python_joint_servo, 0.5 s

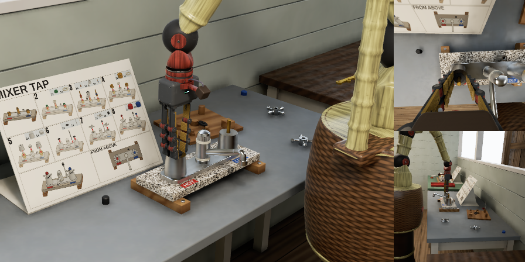R joints -48 13 39 97 0 30 38, 363 376 129, 0 0 -100, 18 -98 0, 37. Torso joints 294. Base. Camera -808 1242 810, 72 -57 -40, -60 -80 4
arm.servo_j([-0.846, 0.235, 0.681, 1.701, -0.002, 0.523, 0.668])
arm.gripper.move(0.037)
torso.move(0.294)
base.move(0.000, 0.000, 0.000)

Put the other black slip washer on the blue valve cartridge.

arm.servo_j([-0.831, 0.132, 0.619, 1.740, -0.002, 0.650, 0.679])
arm.gripper.move(0.038)
